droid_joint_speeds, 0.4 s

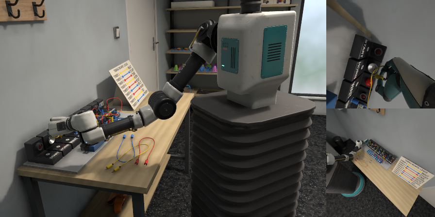R joints 34 9 47 -65 -46 11, 613 -467 837, -6 -90 -43, 100 -6 0, 0, tips 18 35 106, 19 56 108, 6 45 63, -10 42 56, -22 42 51. Torso joints 336. Base. Camera 641 673 1307, -40 -85 -34, -90 43 -3

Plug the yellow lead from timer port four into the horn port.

[-0.15, 0.17, 0.17, 0.37, 0.59, -0.42, 1.00, 0.000, 0.000, 0.000, 0.000, 0.000, 0.000, 0.000, 0.000, 0.000, 0.000, 0.000, 0.000, 0.000, 0.000, 0.000, 0.000, 0.000, 0.000, 0.000]
